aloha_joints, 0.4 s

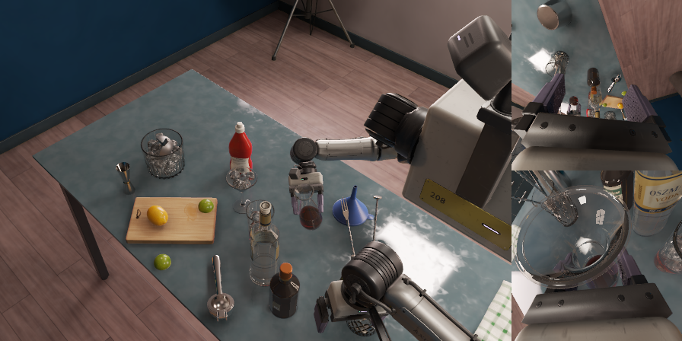R joints -46 1 53 123 92 -91 -73, 110 -389 161, 54 62 -57, 63 -75 -22, 61. L joints 87 14 -77 104 89 -96 143, 443 -42 431, 1 -11 -99, 80 -60 8, 94. Torso joints 503. Base. Camera 875 146 1277, -50 -49 -72, -70 72 0
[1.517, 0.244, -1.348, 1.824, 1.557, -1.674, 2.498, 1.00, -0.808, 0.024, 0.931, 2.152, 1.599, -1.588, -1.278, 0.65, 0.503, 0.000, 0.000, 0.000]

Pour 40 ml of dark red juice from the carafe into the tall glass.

[1.516, 0.243, -1.349, 1.824, 1.556, -1.673, 2.498, 1.00, -0.806, 0.023, 0.945, 2.201, 1.544, -1.577, -0.956, 0.55, 0.504, 0.000, 0.000, 0.000]
